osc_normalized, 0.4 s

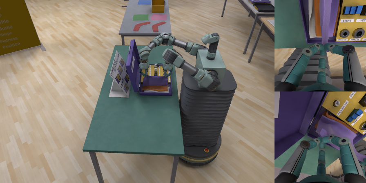R 563 -110 175, 0 0 -100, -100 1 0, 0, tips 0 -1 146, 12 7 140, -1 8 146. L 352 -98 176, 0 0 -100, 48 -88 0, 9, tips 0 21 142, 4 8 146, -5 6 146. Base. Camera 477 1470 1354, 8 -75 -66, -100 -7 -4

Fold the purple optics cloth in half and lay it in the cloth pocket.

[0.002, 0.109, -0.097, 0.000, 0.000, 0.000, 0.57, 0.000, 0.000, 0.000, 0.000, 0.000, 0.000, 0.000, 0.000, 0.000, 0.001, 0.109, -0.102, 0.000, 0.002, 0.014, 0.46, 0.000, 0.000, 0.000, 0.000, 0.000, 0.000, 0.000, 0.000, 0.000, 0.000, 0.000, 0.000]
